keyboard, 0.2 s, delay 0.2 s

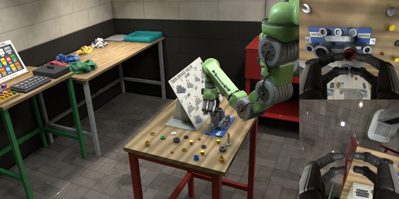R 618 755 1830, 0 100 0, -23 0 -97, 16, tips 19 -16 131, 18 16 131, -18 16 131, -18 -17 131. L 250 797 1531, 0 100 0, -50 0 -87, 17, tips 18 18 131, 18 -16 131, -18 -8 128, -18 10 128. Base. Camera 882, -4 41 91, 100 9 0

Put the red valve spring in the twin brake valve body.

L> q1 z3 thumb 0 3 1 index 0 -2 1 middle 0 -3 1 ring 0 2 0
